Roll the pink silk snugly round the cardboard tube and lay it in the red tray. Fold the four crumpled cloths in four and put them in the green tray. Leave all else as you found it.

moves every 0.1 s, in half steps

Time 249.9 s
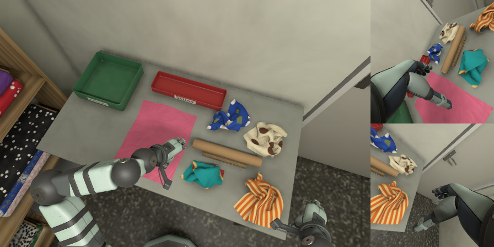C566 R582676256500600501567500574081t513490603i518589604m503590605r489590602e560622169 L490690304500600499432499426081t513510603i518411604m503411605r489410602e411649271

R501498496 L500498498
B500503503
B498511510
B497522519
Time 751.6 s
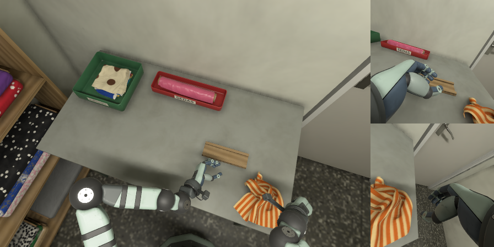C566 R589703264500600500588500547033t512517604i518562605m503562605r489562602e574618195 L532712296587546517520499402024t513478604i518443605m503441605r489442602e430662268

R506492493500492502500 L548524473495482519500t500499500i500501500m500503500r500502500
R508492494500490500500 L547524471493480519500t500499500i500501500m500501500
R506492493500490500500 L545528468493478521500t500502501i500499501e679456472
R506492491500490500500 L543530468493476521500i500499500r500501500e666458448
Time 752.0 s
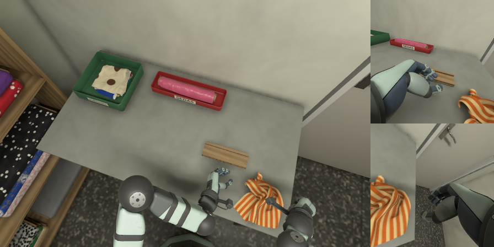C566 R590702263500600500585500553033t512517604i518562605m503562605r489562602e577618192 L541717291578558526532499405020t513476604i518444605m503443605r489443602e467650267

R506490491500490500500 L543532470493474521500t500496500i500502500m500502500r500502500e644470436
R506488493500488500500 L540534471491476518500t500499500i500502500m500501500e621484430
R506486493500486500500i500499500m500499500 L538536475492480516500i499500500e600496433
R509486490500482500500 L532536479495488511500t500496499i500502499m500501500e571512456
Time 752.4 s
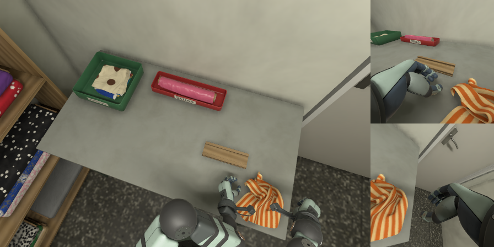C566 R593699261500600500579500562033t512517604i518562605m503562605r489562602e580617187 L551726285562570535550500413018t513475604i517445605m503444605r489445602e495645252

R511484490500480500500 L526536486t500499500i500501500
R508486494500482500500 L517530492i501500500m500499500
R503488495500486500500 L509520496t500497499i500502500m500501500
L503510497t500501500i500500501m500502500
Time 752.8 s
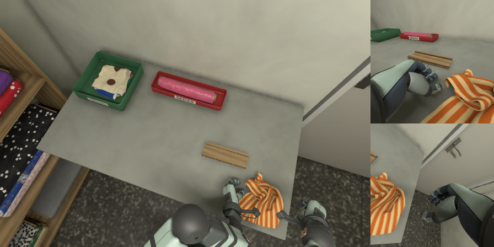C566 R595696260500600500571500571032t512516604i518561605m503561605r489562602e584617181 L554732284561571535550500414014t513472604i518447605m503444605r489445602e502650250

Li500500501
R499498498 Li500499500
hold
L498498500
hold
R496498499
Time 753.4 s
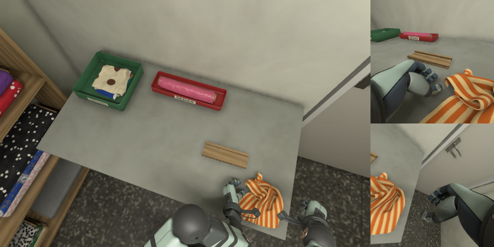C566 R595696260500600500571500571032t512516604i518561605m503561605r489562602e585617180 L555732284561571535550500413016t513474604i518446605m503446605r489445602e503650250

R494498500
hold
R496498499
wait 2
L498500500
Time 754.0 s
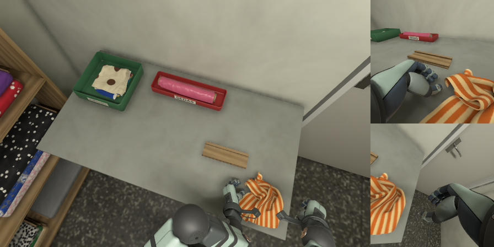C566 R595696260500600500571500571032t512516604i518561605m503561605r489562602e584617181 L555732284561571535550500413016t513474604i518446605m503446605r489445602e503650250

L500504502
L503506503
L505504503
L505504503
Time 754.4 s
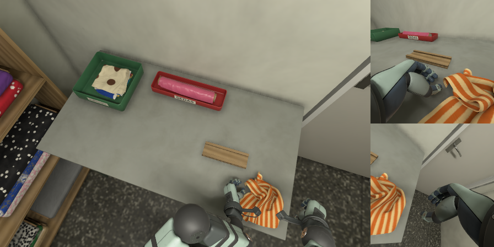C566 R595696260500600500571500571032t512516604i518561605m503561605r489562602e584617181 L556733285561571535550500414016t513474604i518446605m503446605r489445602e503652250

L505504505
L507502506
L507500506
L505500505
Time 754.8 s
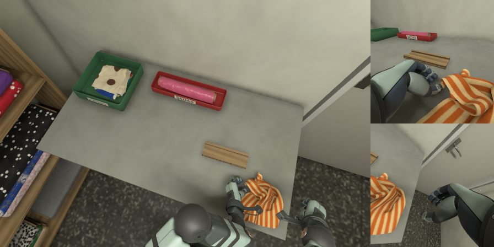C566 R595696260500600500571500571032t512516604i518561605m503561605r489562602e584617181 L558734286561571535550500413016t513474604i518446605m503446605r489445602e504653250

L505500505
L507498506
L507498506
L505500505
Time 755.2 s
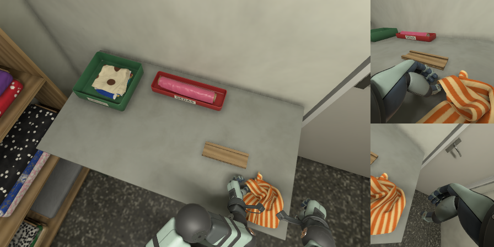C566 R595696260500600500571500571032t512516604i518561605m503561605r489562602e584617181 L559734288561571535550500413016t513474604i518446605m503446605r489445602e504653250

L504498507
L506498508
L507498506
L505498503
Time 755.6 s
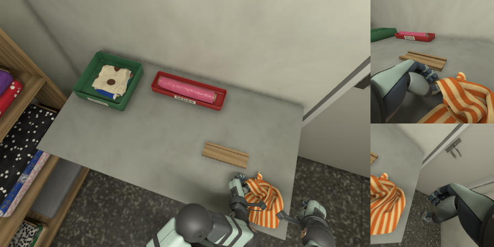C566 R595696260500600500571500571032t512516604i518561605m503561605r489562602e584617181 L561734290561571535550500413016t513474604i518446605m503446605r489445602e505654250

L503498503
hold
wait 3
L496498499
L494500500
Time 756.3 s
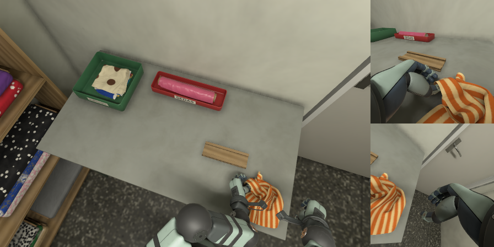C566 R595696260500600500571500571032t512516604i518561605m503561605r489562602e584617181 L562734290561571535550500413016t513474604i518446605m503446605r489445602e505654250

hold
hold
hold
L500498500502500500500t500499500i500502500m500502500r500502500
L503498503t500497499m500501500r500506500
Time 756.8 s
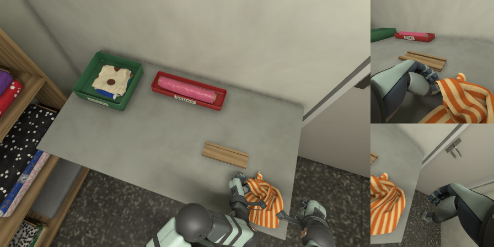C566 R594696260500600500571500571032t512516604i518561605m503561605r489562602e584617181 L561734290561571535550500413015t513474604i518446605m503447605r489446602e505655250

Lt501491498i500505499m500502500
L500498500t500500501i500501500m500501500r500501500
Lt500499501i500503500m500504500r500501500
Lt500502501i500500501m500501500r500502500
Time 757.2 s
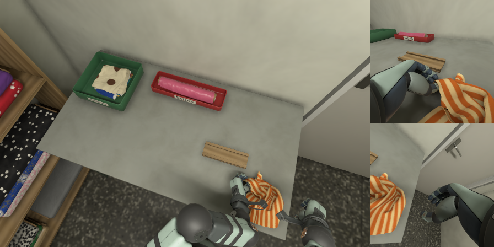C566 R595696260500600500571500571032t512516604i518561605m503561605r489562602e584617181 L562734291561571536550500413009t513471604i518449605m503449605r489450602e505655250

Lt500495498i500503499m500502499r500505500
Lt500499500i500501500m500501500r500501500
Lt500499499i500502499m500500501r500501500
L498500500t501494498i500504499m500501500r500502500
Lt501487495i499508497m500503498
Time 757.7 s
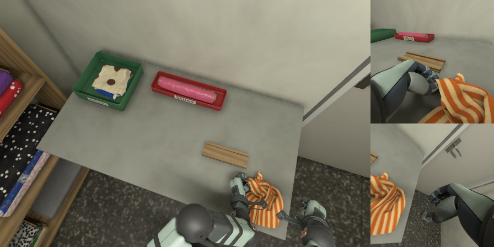C566 R595696260500600500571500571032t512516604i518561605m503561605r489562602e584617181 L562734291561571536550500413005t513469603i518452605m503450605r489453603e505655250

Lt501487495i499508497m500504498
L499498498t500494498i500504498m500501499
Lt500498500i500502500m500500501
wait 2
Lt500496499i500504499m500501499r500502500
Lm500502499
Lt500495498
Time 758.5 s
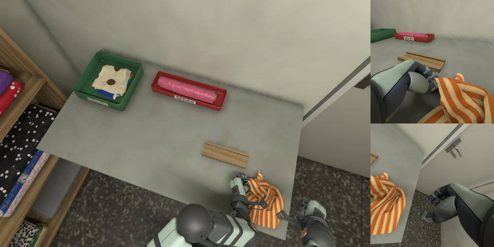C566 R595696260500600500571500571032t512516604i518561605m503561605r489562602e584617181 L562734291561571536550500413000t513466603i518453605m503453604r489457603e505655250

Li500504498
Lt500494498i500505498
R496498499 L498498500
R490502499 L496496501t501493498
R482506499500502498500 L494492500500502500500
R471508501500504498500 L491486502500504502500m500502499
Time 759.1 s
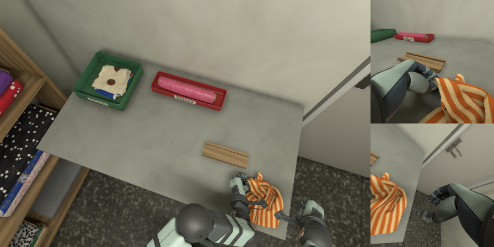C566 R593697260500600500571500570032t512516604i518561605m503561605r489562602e583617182 L562734291561571535550500413000t513466603i518453605m503452605r489457602e504654251

R462512503500506500500 L489482503500506502500t501492497i499506498
R458514502500506500500 L487482503498506501500
R460514502500506500500 L486482505497506503500i499507498
R462514503500506500500 L488480505497506503500t501491497
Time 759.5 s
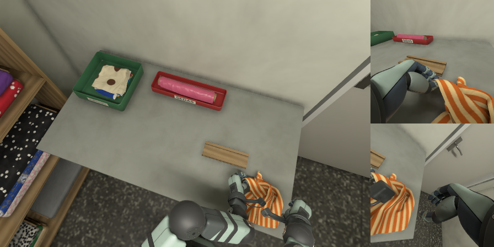C566 R586700261500600500574500568032t512516604i518561605m503561605r489562602e577616186 L560730292561572532546500411000t513465603i518453605m503453604r489457602e500650252

R462514503500506500500 L487482503497508503500m500502499
R462514503502508500500 L484480506499512504500t501490496i499507497m500503499r500501500
R464516503502510499500 L482480508499518504500i499508497
R466518504500512498500 L477480509499520504500t501489496
